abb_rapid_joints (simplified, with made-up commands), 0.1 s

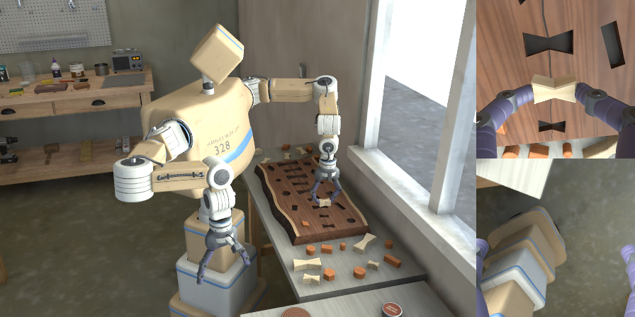R joints 115 67 -114 124 -84 7 -95, 301 -402 167, 0 0 -100, -50 -87 0, 126, tips 0 -74 146, 0 74 147. L joints 96 20 -110 95 -71 4 21, 391 181 95, 0 0 -100, 81 58 0, 34, tips 0 25 145, 0 -26 146. Torso joints 592. Base. Camera 840 -1201 996, -46 77 -45, 87 50 -4
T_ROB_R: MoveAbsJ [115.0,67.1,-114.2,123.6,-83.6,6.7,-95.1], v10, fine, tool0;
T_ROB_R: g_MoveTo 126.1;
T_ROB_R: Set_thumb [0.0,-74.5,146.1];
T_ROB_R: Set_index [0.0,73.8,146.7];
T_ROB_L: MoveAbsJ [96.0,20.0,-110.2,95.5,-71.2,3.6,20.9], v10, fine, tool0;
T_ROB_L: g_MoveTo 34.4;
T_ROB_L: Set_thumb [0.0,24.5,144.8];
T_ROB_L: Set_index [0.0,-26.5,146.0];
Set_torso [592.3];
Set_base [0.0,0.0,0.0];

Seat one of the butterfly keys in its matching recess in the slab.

T_ROB_R: MoveAbsJ [115.0,67.2,-114.2,123.7,-83.6,6.8,-95.1], v10, fine, tool0;
T_ROB_R: Set_thumb [0.0,-74.4,146.1];
T_ROB_R: Set_index [0.0,73.6,146.8];
T_ROB_L: MoveAbsJ [95.2,10.1,-110.2,82.6,-71.0,6.7,16.6], v600, fine, tool0;
T_ROB_L: g_MoveTo 19.6;
T_ROB_L: Set_thumb [0.0,-13.5,124.5];
T_ROB_L: Set_index [0.0,27.9,111.0];
Set_base [0.1,0.1,0.0];
